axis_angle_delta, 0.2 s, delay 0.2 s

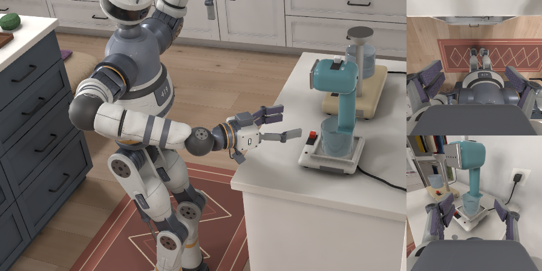R 555 -239 1078, 70 70 -14, 70 -71 -1, 84. L 272 70 1217, 0 0 -100, 0 -100 0, 120. Camera 934 -1403 1944, -38 72 -58, 91 39 -12

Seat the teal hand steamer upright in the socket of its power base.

right position: -0.1 -0.2 0.0; rotation: -0.40 0.46 0.79 0.3
left position: 0.0 0.0 0.0; rotation: 0.25 -0.97 -0.01 0.1
